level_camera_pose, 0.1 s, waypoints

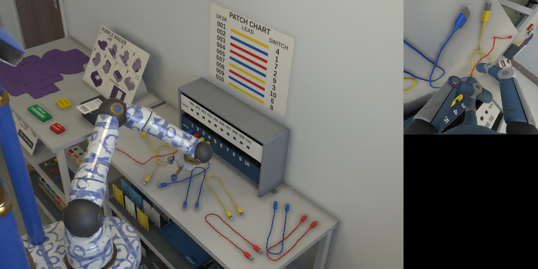R -93 1201 1447, -38 69 62, -39 -73 57, 31, tips 0 28 102, 18 10 146, -18 10 146. Base. Camera 1291, 0 59 80, 100 0 0
R477800612462569562461427557031t500500500i500500500m500500500 B500500500

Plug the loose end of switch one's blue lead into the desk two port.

R473803609437573527432431526031t500500499m499500500 B500499500
